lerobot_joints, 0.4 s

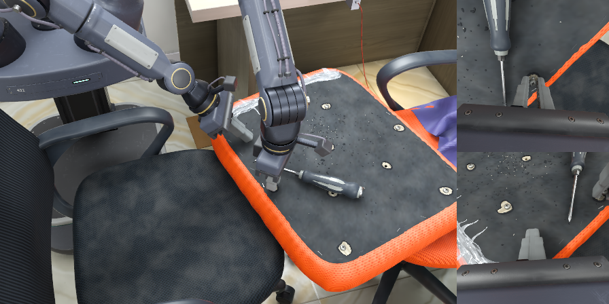R joints -51 88 9 64 110 -7 47, 389 410 655, 25 64 -73, 93 -36 0, 0. L joints 37 53 21 72 -43 56 -130, 534 429 662, 0 0 -100, 78 -63 0, 12. Torso joints 374. Camera 1095 192 1470, -63 16 -76, 24 97 0
{"right_j1.pos": -51.0, "right_j2.pos": 87.9, "right_j3.pos": 8.7, "right_j4.pos": 64.1, "right_j5.pos": 109.7, "right_j6.pos": -6.8, "right_j7.pos": 46.6, "right_grip.pos": 0, "left_j1.pos": 37.4, "left_j2.pos": 52.6, "left_j3.pos": 21.2, "left_j4.pos": 72.3, "left_j5.pos": -43.2, "left_j6.pos": 55.8, "left_j7.pos": -129.9, "left_grip.pos": 11, "t1.pos": 373.9}

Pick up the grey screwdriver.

{"right_j1.pos": -50.8, "right_j2.pos": 88.3, "right_j3.pos": 8.8, "right_j4.pos": 63.7, "right_j5.pos": 109.7, "right_j6.pos": -7.0, "right_j7.pos": 46.5, "right_grip.pos": 0, "left_j1.pos": 37.3, "left_j2.pos": 52.4, "left_j3.pos": 21.2, "left_j4.pos": 72.1, "left_j5.pos": -43.1, "left_j6.pos": 56.2, "left_j7.pos": -129.8, "left_grip.pos": 27, "t1.pos": 373.9}
